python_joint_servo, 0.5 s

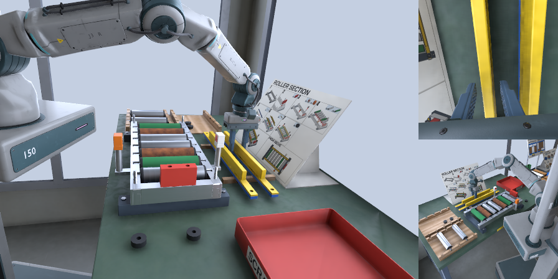R joints -9 69 39 66 -43 58 -61, 635 311 38, 0 1 -100, -93 -37 0, 35. Torso joints 571. Base. Camera 601 -544 367, -7 94 -34, 99 11 9
arm.servo_j([-0.159, 1.213, 0.674, 1.145, -0.746, 1.014, -1.070])
arm.gripper.move(0.035)
torso.move(0.571)
base.move(0.000, 0.000, 0.000)

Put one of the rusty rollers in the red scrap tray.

arm.servo_j([-0.138, 0.987, 0.658, 1.381, -0.650, 0.984, -0.764])
arm.gripper.move(0.049)
